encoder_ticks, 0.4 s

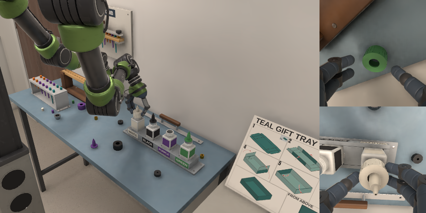R joints -37 18 77 -37 -111 -72, 493 17 135, 1 1 -100, -18 98 1, 36, tips 0 -26 145, 12 27 146, -12 26 147. L joints 22 28 48 -4 -43 -146, 642 403 49, 8 -30 -95, 67 72 -17, 57, tips 0 38 146, 12 -36 147, -12 -36 147. Torso joints 816. Base. Camera -260 -781 804, 65 57 -50, 67 -74 3
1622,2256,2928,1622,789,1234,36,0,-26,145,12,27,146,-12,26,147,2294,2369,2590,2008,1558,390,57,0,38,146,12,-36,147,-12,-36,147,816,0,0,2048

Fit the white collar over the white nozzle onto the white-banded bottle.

1624,2258,2922,1626,791,1233,33,0,-27,145,12,26,146,-12,25,147,2292,2390,2522,2003,1604,397,47,0,33,146,12,-31,147,-12,-30,147,816,0,0,2048
